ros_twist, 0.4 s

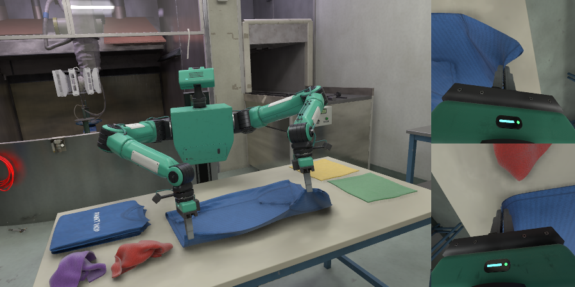R 736 -137 860, 19 4 -98, -96 -20 -19, 4. L 684 318 945, 17 9 -98, 94 -33 13, 3. Base. Camera 1620 -153 1383, -96 14 -23, 16 98 -7

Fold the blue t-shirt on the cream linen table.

right_twist: {linear: {x: -0.018, y: -0.003, z: 0.014}, angular: {x: 0.02, y: -0.12, z: 0.00}}
right_gripper: {position: 0.002}
left_twist: {linear: {x: -0.058, y: -0.012, z: 0.038}, angular: {x: 0.02, y: -0.09, z: 0.00}}
left_gripper: {position: 0.001}
cmd_vel: {linear: {x: 0.000, y: 0.000}, angular: {z: 0.000}}
